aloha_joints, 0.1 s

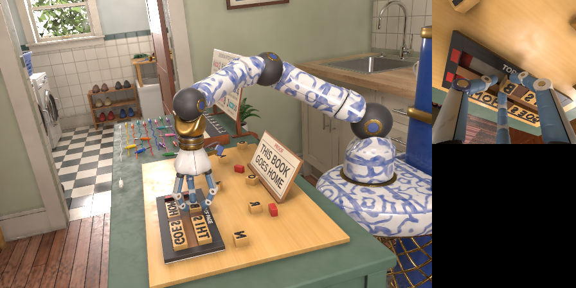R joints 29 58 74 79 -58 80 -48, 585 92 45, 8 0 -100, -4 100 0, 29, tips 0 -21 145, 20 9 146, -22 9 146. Torso joints 413. Base. Camera 645 862 480, -16 -92 -35, -97 21 -11
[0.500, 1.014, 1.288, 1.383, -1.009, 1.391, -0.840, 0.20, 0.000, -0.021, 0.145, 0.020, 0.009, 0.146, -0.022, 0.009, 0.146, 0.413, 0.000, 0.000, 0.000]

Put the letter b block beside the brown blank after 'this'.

[0.449, 1.048, 1.268, 1.285, -0.980, 1.468, -0.886, 0.10, 0.000, -0.022, 0.145, 0.014, 0.008, 0.144, -0.015, 0.008, 0.144, 0.413, 0.000, 0.000, 0.000]
